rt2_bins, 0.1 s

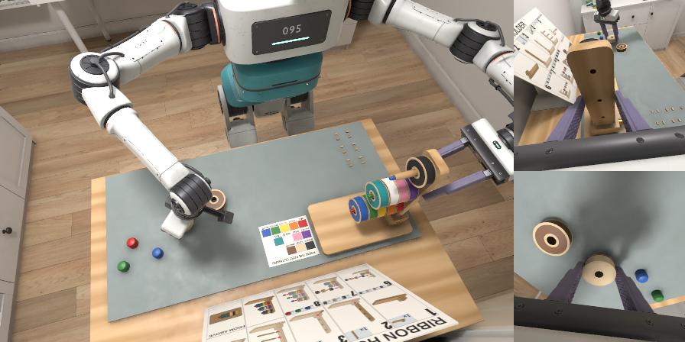R 469 -379 46, -21 -25 -94, 77 -64 0, 63. L 578 175 196, 0 -82 -57, -100 0 0, 60. Base. Camera 779 -252 799, -47 12 -88, 25 97 -1

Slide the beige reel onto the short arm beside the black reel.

0 132 142 140 142 122 133 150 128 128 128 128 128 128 156 128 128 128
